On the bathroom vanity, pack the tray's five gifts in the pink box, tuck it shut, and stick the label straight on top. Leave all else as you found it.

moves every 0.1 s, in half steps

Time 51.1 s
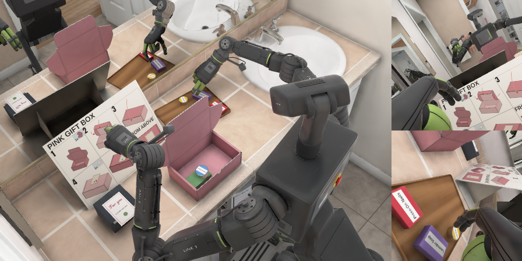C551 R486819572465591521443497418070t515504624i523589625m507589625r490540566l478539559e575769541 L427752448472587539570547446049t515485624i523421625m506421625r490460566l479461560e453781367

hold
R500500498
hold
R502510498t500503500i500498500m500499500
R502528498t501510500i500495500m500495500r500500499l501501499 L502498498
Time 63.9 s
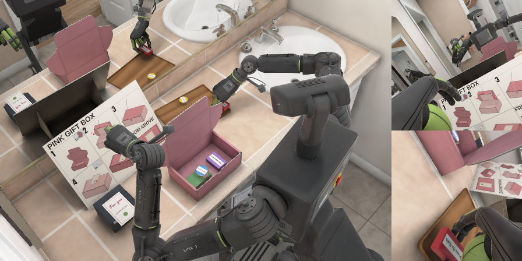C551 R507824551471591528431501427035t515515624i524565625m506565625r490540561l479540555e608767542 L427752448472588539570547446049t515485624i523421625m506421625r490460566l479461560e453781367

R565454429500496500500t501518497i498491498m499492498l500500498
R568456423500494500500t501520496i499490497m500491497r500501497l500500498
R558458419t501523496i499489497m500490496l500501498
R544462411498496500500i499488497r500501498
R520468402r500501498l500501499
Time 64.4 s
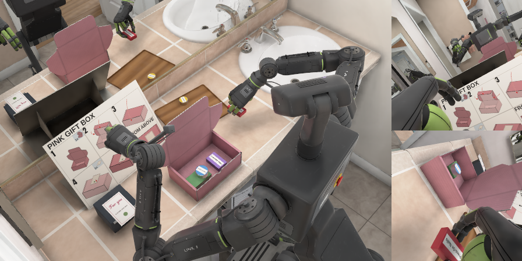C551 R522813530469591527434501425035t515515624i524565625m506565625r490541558l479540552e625758537 L427752448472587539570547446049t515485624i523421625m506421625r490460566l479461560e453781367

R496476398500500500500t501520496i498490497m499491496l500501499e490494506
R472484397500504500500t501518497i498491497m499492497r500501499
R454488399498506500500t501517497i499492497m500493497r499501499
R446492403498506500500i499492498l500501500
R442494405498506500500
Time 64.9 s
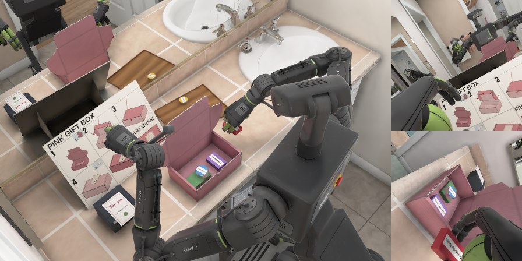C551 R514809504470591528432501427035t515515624i524565625m507565625r490542556l478542551e611763542 L427752448472588539570547446049t515485624i523421625m506421625r490460566l479461560e453781367

R442496405r500501500
R444496405500504500500
R456508423500506500500
R473530453
R490536480
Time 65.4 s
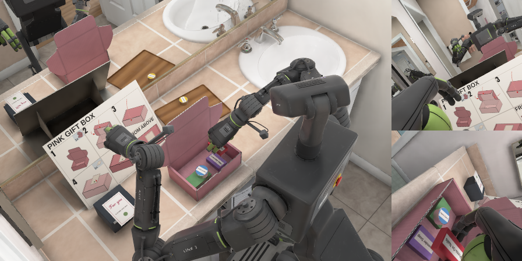C551 R501812483472591529429501430035t515515624i524565626m507565625r490543556l478542551e583774541 L426752447472588539570547446049t515485624i523421625m506421625r490460566l479461560e453781367

hold
R504502500t502517497
R502498500
hold
R500512498
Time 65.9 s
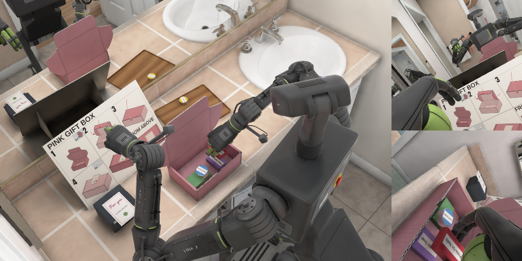C551 R501814482472591529429500429035t515515624i524566626m507565625r490543556l478542551e583776540 L427752447472587540570547446049t515485624i523421625m506421625r490460566l479461560e453781367

R498538498
R498550496
R500544496
R502534498
R502528500
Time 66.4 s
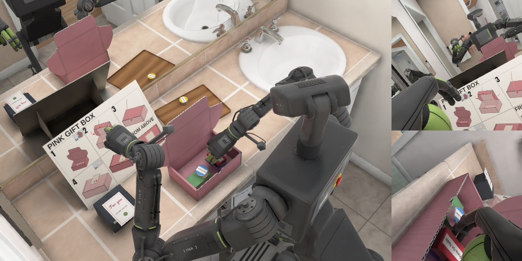C551 R500825482472592529429500429035t515515624i524566626m507565625r490543556l478542551e584782538 L427752447472588539570547446049t515485624i523421625m506421625r490460566l479461560e453781367

R502520500
hold
R504504498502500500500t502518497i499491497
Rt502520497i499490497m499491497
Rt502523496i499489497m499490497
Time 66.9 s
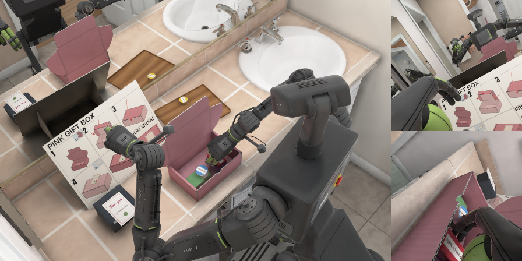C551 R500827482471591530429500429035t515515624i523565625m506564625r490543556l478542551e585783537 L427752447472587540570547446049t515485624i523421625m506421625r490460566l479461560e453781367

R502502500t501512499i499495499m500495499
Rt501500500i500500501m501500500
R502498500t500498500i500502500m501503500
R502496500t500496500i500504500m500505500
R502478500t500491499i500515499m500516499r500499502l500499501
R500450498t500487500i500521499m499520500r500500504l501498505
R504426510500498500500t500494500i500516500m500515500r500499505l500499503
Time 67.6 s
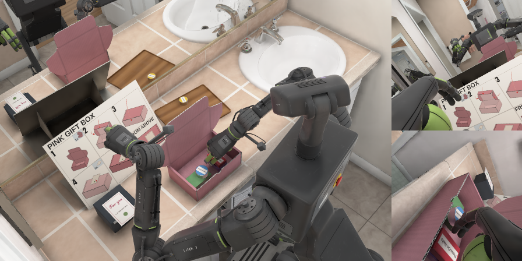C551 R500822482471591530429501430059t515506624i524579625m507579625r490542558l478541552e583781538 L427752448472588539570547446049t515485624i523421625m506421625r490460566l479461560e453781367

R515416532498496500500t500501500r500499503l501498505e523434526
R527414557498494500500t500505500i500501500m500502500r500497504l500500503
R535416569500492500500r500498504l500500502
R537420573500492500500l500500502
R537422573500492500500r500500502
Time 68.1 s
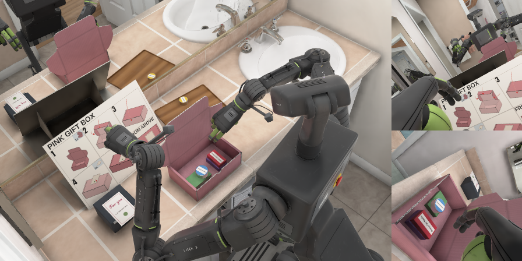C551 R506801496470591528433500425064t515507624i524586625m507586625r490540564l478540557e598763544 L427752448472587540570547446049t515485624i523421625m506421625r490460566l479461560e453781367

R535422573500490500500r500500502
R535422573500490500500l501500501
R530426577500490500500
R524434582500490500500
R504456588500498500500l500499501
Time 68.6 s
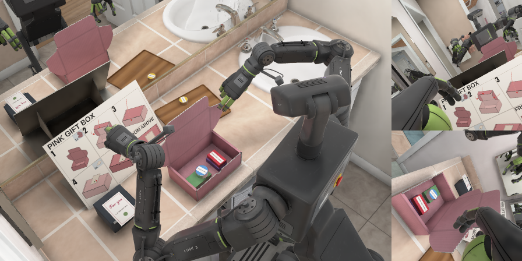C551 R515781517467591525440500420064t515507624i524586625m507586625r490540566l479540559e613754542 L427752448472587540570547446049t515485624i523421625m506421625r490460566l479461560e453781367

R474488588498512500500
R448522579498522500500
R435546567500526500500e452512509
R429558555502526500500
R429562551502524502500
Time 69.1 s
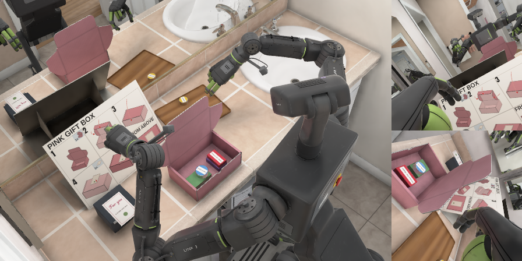C551 R501788538472591529427499431064t515507624i524586625m507586625r490540566l478539560e604757544 L427752448472588539570547446049t515485624i523421625m506421625r490460566l479461560e453781367

R429564549500524502500
R427564549500524502500
R427566549500524502500
R427564549500524502500
R427564549502526502500
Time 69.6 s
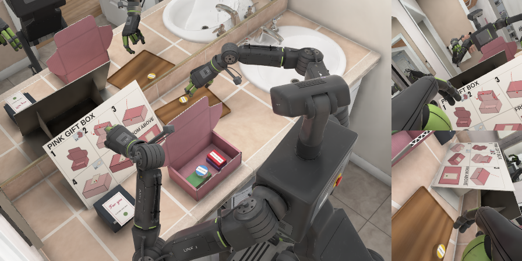C551 R482805552478592533414498449064t515507624i524586625m507586625r490540566l478539560e587764544 L427752448472588539570547446049t515485624i523421625m506421625r490460566l479461560e453781367

R427564549502526502500e422520484
R431560545502522502500
R439552539502518502500
R459538525500514502500
R482516510
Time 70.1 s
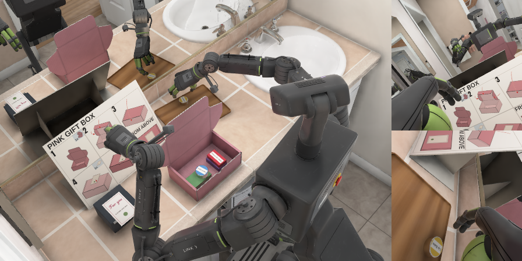C551 R466820564484592536406497465064t515507624i524586625m507586625r490540566l478539560e568770539 L426752448472588539570547446049t515485624i523421625m506421625r490460566l479461560e453781367

hold
hold
R502498498502500500500
hold
hold
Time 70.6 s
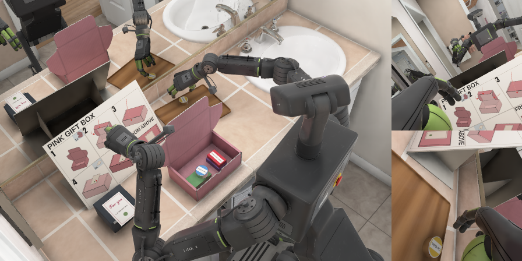C551 R465820565484591538406497466064t515507624i524586625m507586625r490540566l478539560e568770539 L427752448472587539570547446049t515485624i523421625m506421625r490460566l479461560e453781367

hold
R502518500t500504500i500496500m500496500
R504538502t501506500i500497500m500497500r500500499l501500499
R504544500t500504500i500497500m500496500r500501500l501500500
R502536500t500507500i500496500m500497500r500500499l500500499
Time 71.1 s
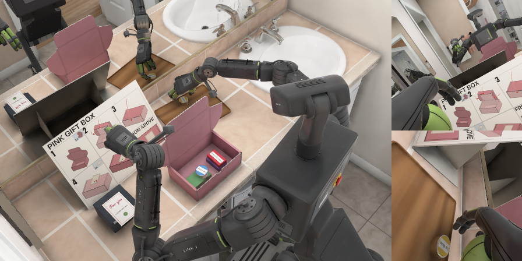C551 R465827565484591538406497466057t515512624i523583625m507583625r490540566l479539559e567773537 L427752448472587539570547446049t515485624i523421625m506421625r490460566l479461560e453781367

R502530500t500499500i500499500m500499500r500500501l500500501
R502526498t500499500
R502514498
R502504498
Rr500500499l500500499
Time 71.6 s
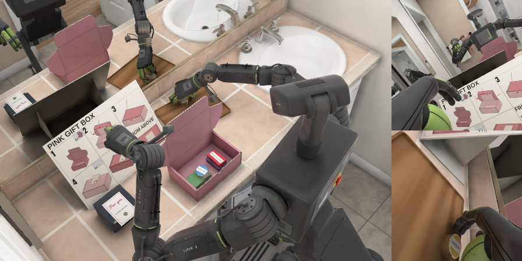C551 R465833565484591538406497466055t515512624i524582625m506582625r490540567l479539560e566776536 L427752448472587540570547446049t515485624i523421625m506421625r490460566l479461560e453781367

hold
R502492498t500495500i500504500m500504500
R502470498
R502446500t500496500
R502438500
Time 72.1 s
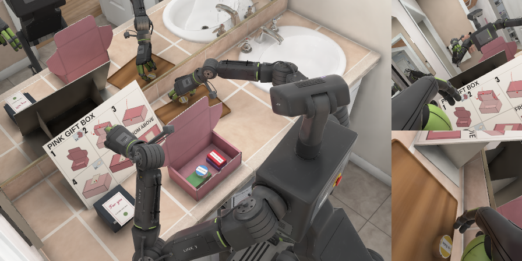C551 R465825565483591538406497466063t515507624i524586625m507586625r490540566l478539559e567774537 L427752448472587539570547446049t515485624i523421625m506421625r490460566l479461560e453781367

R502446500
R502468498
hold
hold
hold
hold
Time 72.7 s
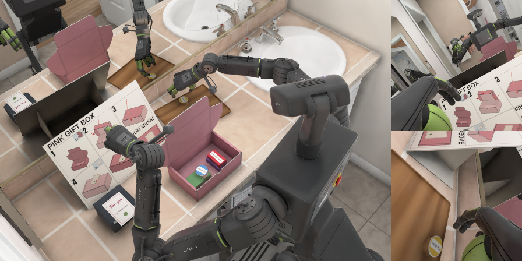C551 R465820565484591538406497466064t515507624i524586625m507586625r490540566l478539559e568771538 L427752448472588539570547446049t515485624i523421625m506421625r490460566l479461560e453781367

R502518498t500501500i500499500
R502538500t500507500i500497500m500497500e492512494
R502544500t500504500i500496500m500496500
R502534500t501509500i500496500m500496500
R502530498t501500500i500499500m500499500
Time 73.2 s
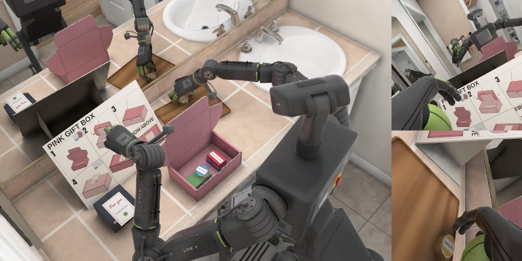C551 R465829565484591538406497466053t515514624i524582625m506582625r490540566l478539559e567774537 L427752448472588539570547446049t515485624i523421625m506421625r490460566l479461560e453781367

R502526498t500499500
R502516498
hold
hold
hold
R502470498t500495500i500504500m500504500
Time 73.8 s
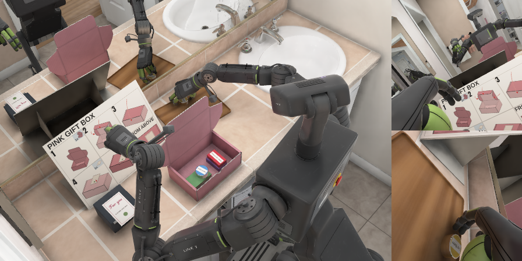C551 R465833565484591538406497466056t515512624i524582625m506583625r490540566l478539559e566776536 L427752448472587540570547446049t515485624i523421625m506421625r490460566l479461560e453781367

R502444498
R502436500t500496500m500503500
R502446500
R502466498
R502488498
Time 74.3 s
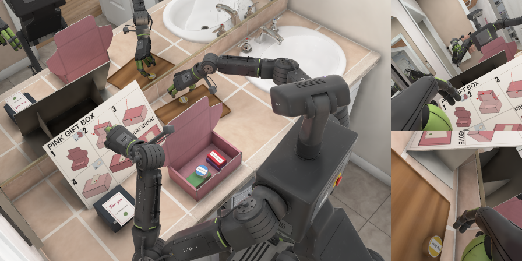C551 R465820565483591538406497466064t515507624i524586625m507586625r490540566l478539559e568770538 L427752448472587540570547446049t515485624i523421625m506421625r490460566l479461560e453781367

hold
hold
R502518498t500504500i500496500m500496500
R502538498t500507500i500497500m500497500
R502544498t500504500i500497500m500497500
